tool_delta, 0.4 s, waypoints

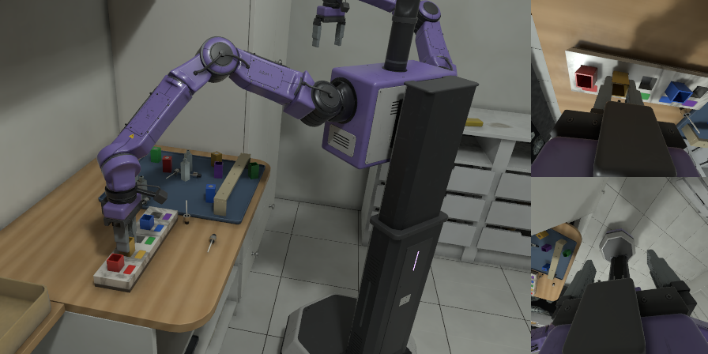R 242 285 1634, 0 100 0, 84 0 54, 94. L -291 641 859, 0 100 0, 17 0 98, 27. Base. Camera 704, 3 46 89, 100 -6 0

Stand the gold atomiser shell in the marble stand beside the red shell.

R500500500 L500500510500500500494 B500500500
